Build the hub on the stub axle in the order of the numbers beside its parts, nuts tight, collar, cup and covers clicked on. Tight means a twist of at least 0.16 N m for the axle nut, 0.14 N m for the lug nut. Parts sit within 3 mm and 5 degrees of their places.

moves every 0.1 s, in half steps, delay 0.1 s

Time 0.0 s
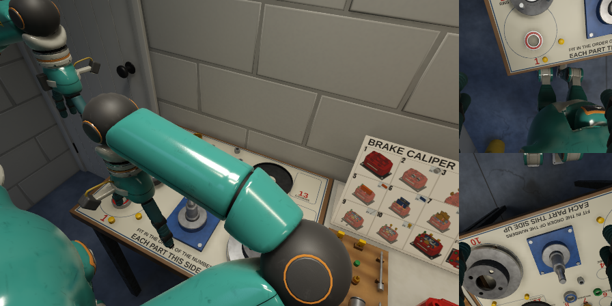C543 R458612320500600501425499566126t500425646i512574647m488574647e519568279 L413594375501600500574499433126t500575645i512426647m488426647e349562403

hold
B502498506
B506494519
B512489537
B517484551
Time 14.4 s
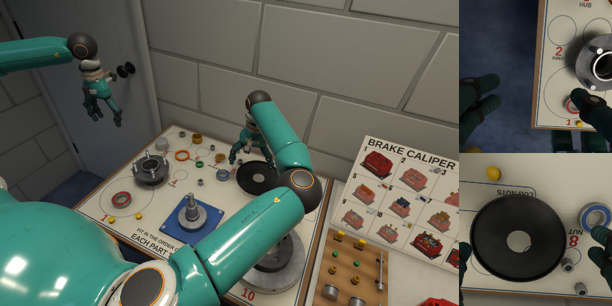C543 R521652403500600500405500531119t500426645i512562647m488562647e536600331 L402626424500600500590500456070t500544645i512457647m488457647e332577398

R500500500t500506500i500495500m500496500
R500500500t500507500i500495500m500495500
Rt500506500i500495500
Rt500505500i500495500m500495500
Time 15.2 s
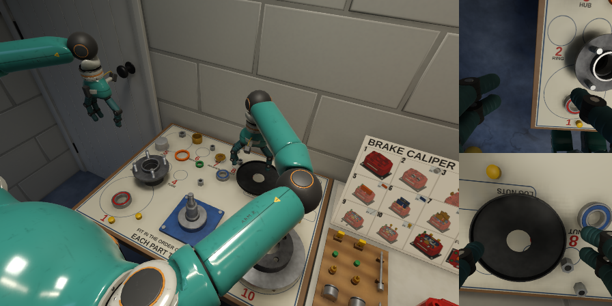C543 R521652403500600500405500530096t500439646i512552647m488552647e536600331 L402626424500600500590500456070t500544645i512457647m488457647e332577398

Rt500505500i500495500m500495500
Rt500505500i500495500m500495500
Rt500505500i500495500m500495500
Rt500505500i500495500m500495500
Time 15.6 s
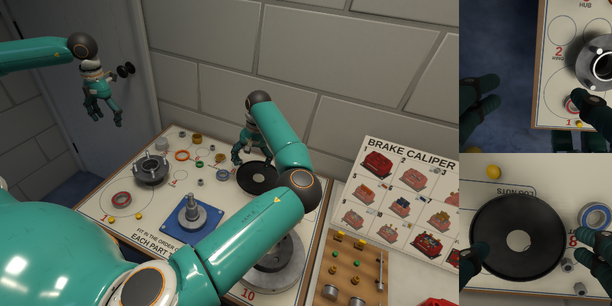C543 R521652403500600500405500530083t500446646i512546646m488546647e536600331 L402626424500600500590500456070t500544645i512457647m488457647e332577398

Rt500505500i500495500m500495500
Rt500505500i500495500m500495500
Rt500505500i500495500m500495500
Rt500504500i500495500m500495500
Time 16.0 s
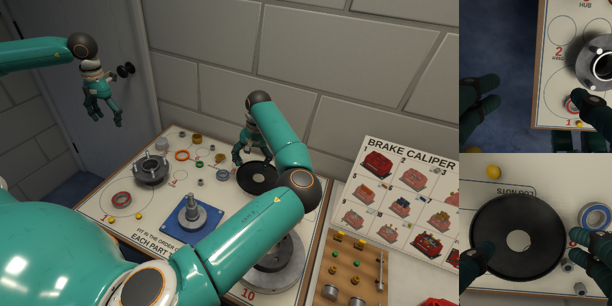C543 R521652403500600500405500530072t500452646i512540646m488541647e536600331 L402626424500600500590500456070t500544645i512457647m488457647e332577398

Rt500498500i500509500m500508500
R503502501500496500500t500489500i500519500m500518500
R504504503500492500500t500480500i500526500m500526500
R505506504500490500500t500475500i500527500m500527500
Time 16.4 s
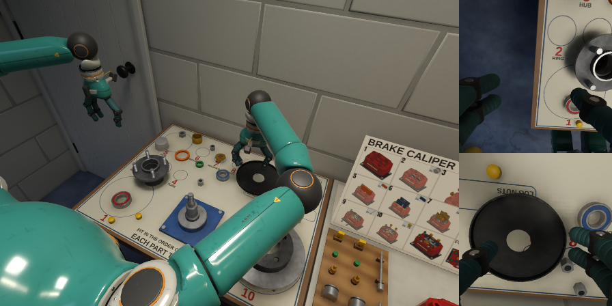C543 R522653404500600500404500529077t500451646i512545647m488545647e536600331 L402626424500600500590500456070t500544645i512457647m488457647e332577398

R506508503500488500500t500474495i500528495m500528495
R506510503500484500500t500477491i500527489m500527489
R507512505500482500500t500474483i500528484m500528484
R510512506500478500500t500478484i500522486m500522486
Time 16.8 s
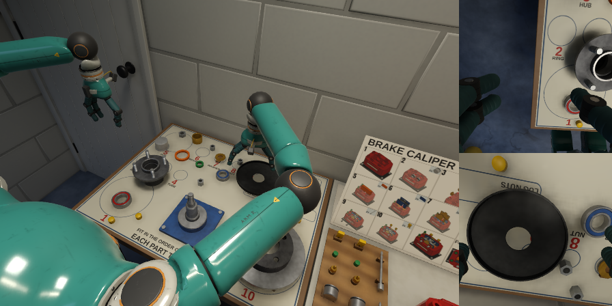C543 R523654404500600500402500520126t500421643i512579643m488578643e536601331 L402626424500600500590500456070t500544645i512457647m488457647e332577398

R513514507500476500500m500514491
R514514509500476500500
R512516510500474500500
R512516510500472500500
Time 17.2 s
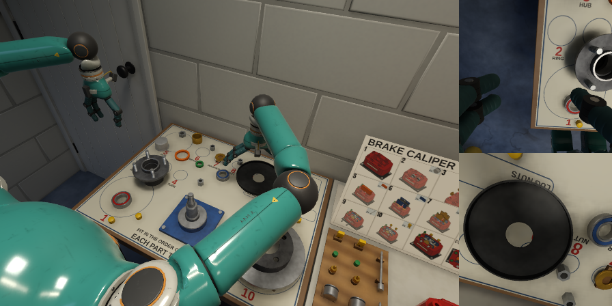C543 R526657406500600500400500502126t500400627i512599631m488599630e535603332 L402626424500600500590500456070t500544645i512457647m488457647e332577398

R514516509500472500500
R513516507501472502500
R513516507501474502500
R513514507500476500500
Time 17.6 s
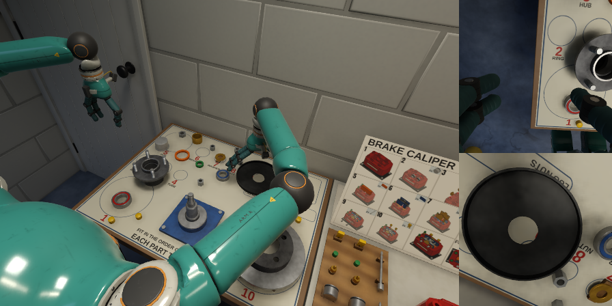C543 R528661408500600500402500481126t500399627i512599631m488600630e534606334 L402626424500600500590500456070t500544645i512457647m488457647e332577398

R511512508500478500500
R508512507500482500500
R507510505500484500500
R506508503500486500500
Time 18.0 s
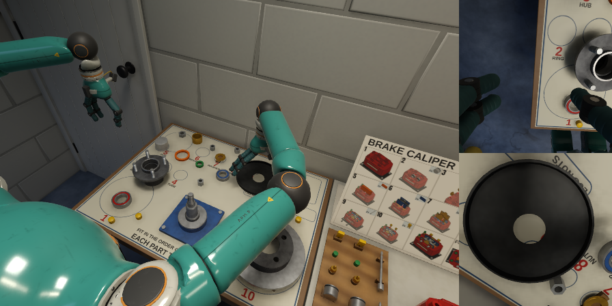C543 R531664410500600500407500464126t500399627i512599631m488600630e533607335 L402626424500600500590500456070t500544645i512457647m488457647e332577398

R506508503500488500500
R505506504500490500500
R504504503500492500500
hold
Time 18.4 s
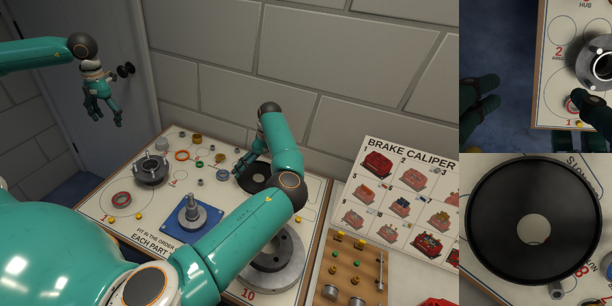C543 R532665411500600500411500455126t500399627i512599631m488600630e532608336 L402626424500600500590500456070t500544645i512457647m488457647e332577398

hold
hold
R500526500e501504497
R502552499
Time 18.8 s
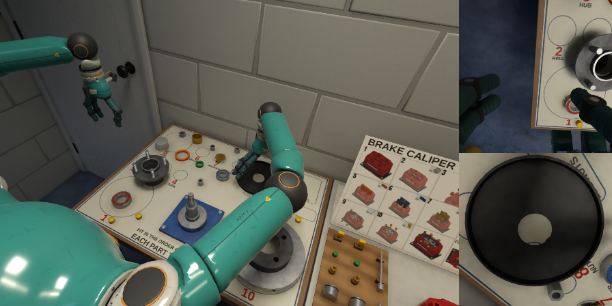C543 R532666411500600500411500454126t500399627i512599631m488600630e532608336 L402626424500600500590500456070t500544645i512457647m488457647e332577398

R502556499
R500546500502500499500t500504504i500495503m500495503
R498528501t500505504i500494503m500494503
R500512500t500505504i500494503m500494503
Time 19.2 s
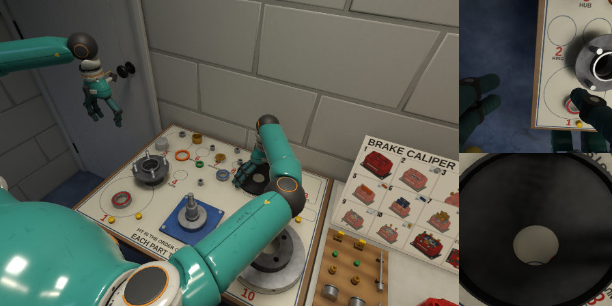C543 R532677410500600500411500454126t500401628i512597632m488598632e532613336 L402626424500600500590500456070t500544645i512457647m488457647e333577398

Rt500505504i500495503m500494503
Ri500494504m500494504
Rt500504503m500494504
Rt500504503i500499500m500499500
Rt500503502i500498501m500497501
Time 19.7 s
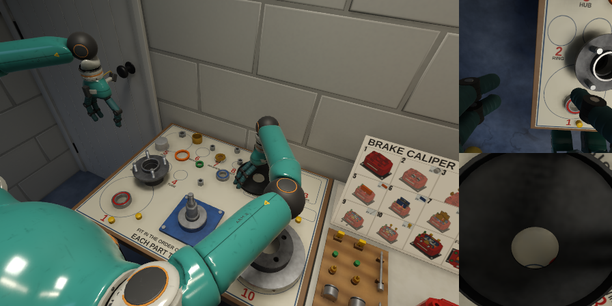C543 R532678410500600500411500454126t500406633i512591635m488591635e532614336 L402626424500600500590500456070t500544645i512457647m488457647e332577398

Rt500510506i500492505m500491505
Rt500517509i500485508m500485508
Rt500518509i500483508m500483508
Rt500518509i500483508m500484508
Rm500484508
R500498500
R497474499
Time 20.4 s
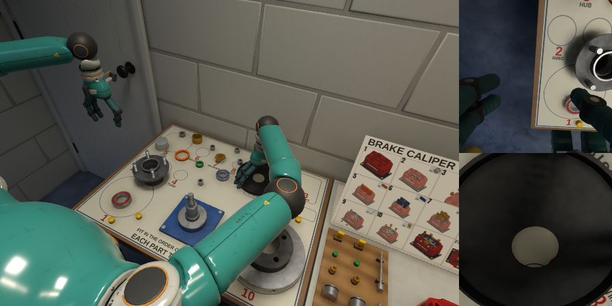C543 R532678411500600501411500454126t500409634i512590636m488590636e532614336 L402626424500600500590500456070t500544645i512457647m488457647e332577398

R492444497
R470414491
R449406479500502500500t500513506i500490505m500489505
R437404474t500521508i500481508m500481508e509446486
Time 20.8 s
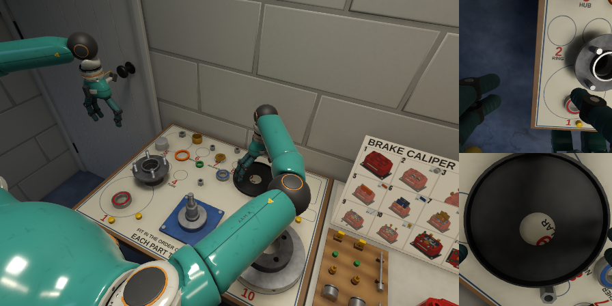C543 R528664409500600501411501454126t500425642i512575643m488575643e533609335 L402626424500600500590500456070t500544645i512457647m488457647e333577398

R446426479t500489497i500488503m500488503
R472464490t500490498i500493501
Rt500492498
Rt500504501i500498499m500498499
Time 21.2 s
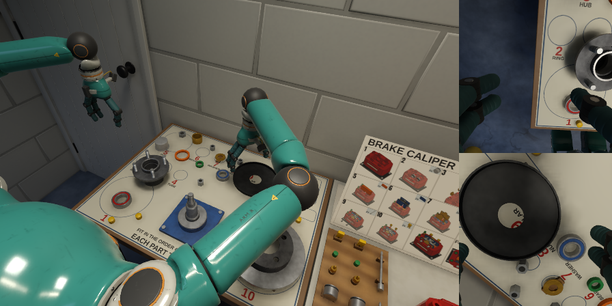C543 R519651405500600501411501455121t500424644i512562647m488562647e535600332 L402626424500600500590500456070t500544645i512457647m488457647e333578398

R500500500500500500500t500509502i500496500m500496500
Rt500508501i500496500m500495500
Rt500507500i500495500m500495500
Rt500505500m500495500
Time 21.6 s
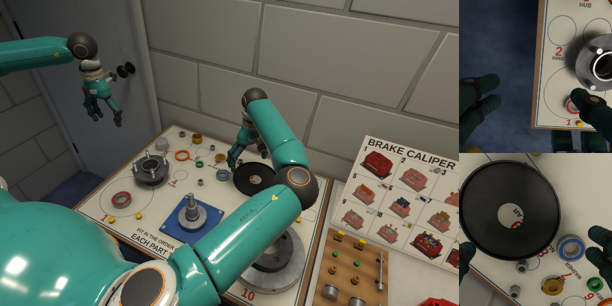C543 R519651405500600501411500455110t500432646i512559647m488558647e535600332 L402626424500600500590500456070t500544645i512457647m488457647e333578398

Rt500505500i500496500m500495500
Rt500505500i500495500m500495500
Rt500505500i500495500m500495500
Rt500505500i500495500m500495500
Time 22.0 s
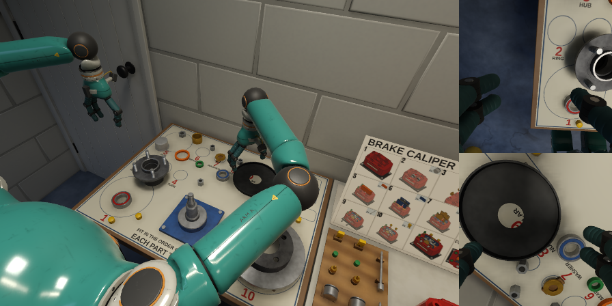C543 R519651405500600501411500455098t500438646i512554647m488552647e535600332 L402626424500600500590500456070t500544645i512457647m488457647e333578398

Rt500505500i500495500m500495500
Rt500505500i500495500m500495500
Rt500505500i500495500m500495500
R503504501t500497500i500510500m500511500
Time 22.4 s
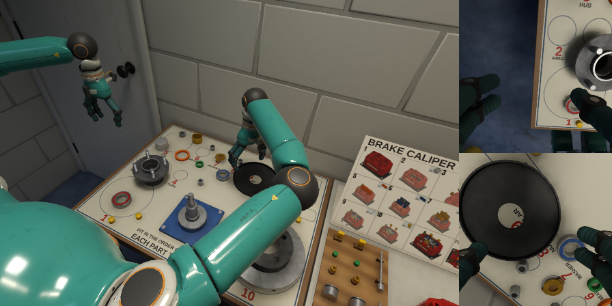C543 R519651405500600501411500455086t500444646i512548647m488547647e535600332 L402626424500600500590500456070t500544645i512457647m488457647e332578398

R513518504t500487500i500520500m500521500
R525534509t500485500i500521500m500522500
R536546513
R540550513
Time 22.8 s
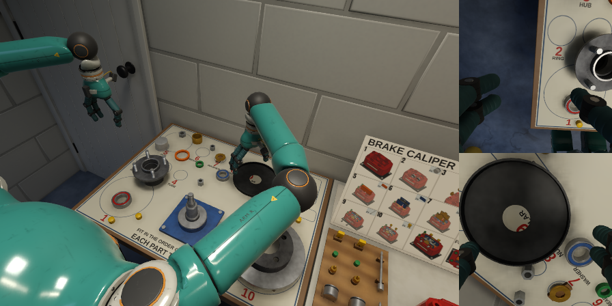C543 R523656407500600501411500455117t500432646i512566647m488566647e534602333 L402626424500600500590500456070t500544645i512457647m488457647e332578398

R532542510500500500500
R522530507
R511514503500500500500
hold
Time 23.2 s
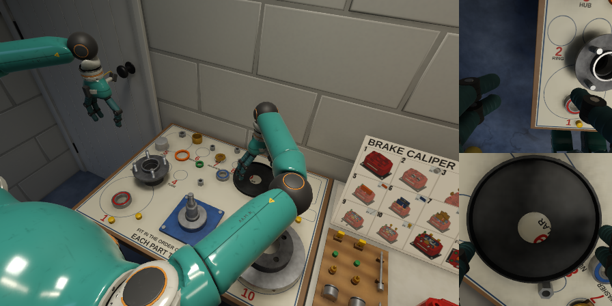C543 R529665409500600500411500455122t500430646i512569647m488569647e534607334 L402626424500600500590500456070t500544645i512457647m488457647e333578398

R500498500
hold
R500506500
R500528500
R500544500
